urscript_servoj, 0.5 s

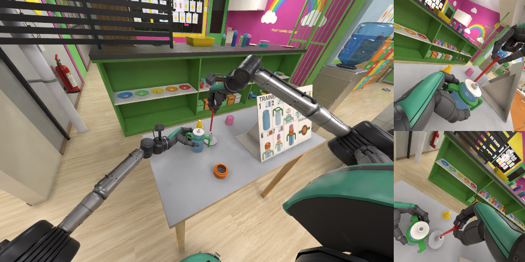R joints 55 71 -33 112 60 -77 37, 538 -343 203, 5 -1 -100, 100 -8 5, 5, tips 15 36 124, 24 58 126, 7 56 125, -10 41 58, -21 40 52. L joints 57 -4 -61 51 115 -32 -1, 527 -261 66, -41 -86 -29, -90 44 -1, 55, tips 15 -10 125, 21 -80 126, 5 -80 126, -12 -78 121, -27 -75 109. Torso joints 229. Base. Head -27 33. Camera 141 -40 489, 66 -38 -65, -45 -89 6
servoj([0.9572, 1.2454, -0.5721, 1.9574, 1.0395, -1.3418, 0.6393]) # right
rq_move(241) # right
set_thumb([0.015, 0.036, 0.124]) # right
set_index([0.024, 0.058, 0.126]) # right
set_middle([0.007, 0.056, 0.125]) # right
set_ring([-0.010, 0.041, 0.058]) # right
set_little([-0.021, 0.040, 0.052]) # right
servoj([0.9882, -0.0654, -1.0605, 0.8861, 1.9992, -0.5547, -0.0190]) # left
rq_move(109) # left
set_thumb([0.015, -0.010, 0.125]) # left
set_index([0.021, -0.080, 0.126]) # left
set_middle([0.005, -0.080, 0.126]) # left
set_ring([-0.012, -0.078, 0.121]) # left
set_little([-0.027, -0.075, 0.109]) # left
set_torso([0.229])
set_base([0.000, 0.000, 0.0000])
set_head([-0.4701, 0.5766])

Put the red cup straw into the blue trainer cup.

servoj([1.1070, 1.1528, -0.5650, 1.9612, 1.2334, -1.4300, 0.3836]) # right
rq_move(255) # right
set_thumb([0.016, 0.046, 0.121]) # right
set_index([0.023, 0.052, 0.124]) # right
set_middle([0.006, 0.053, 0.123]) # right
set_ring([-0.011, 0.042, 0.056]) # right
set_little([-0.021, 0.041, 0.052]) # right
servoj([0.9868, -0.0686, -1.0585, 0.8803, 2.0003, -0.5567, -0.0252]) # left
rq_move(149) # left
set_thumb([0.013, -0.024, 0.124]) # left
set_index([0.020, -0.071, 0.125]) # left
set_middle([0.005, -0.076, 0.125]) # left
set_ring([-0.012, -0.077, 0.121]) # left
set_base([0.000, 0.000, 0.0001])
set_head([-0.4688, 0.5764])
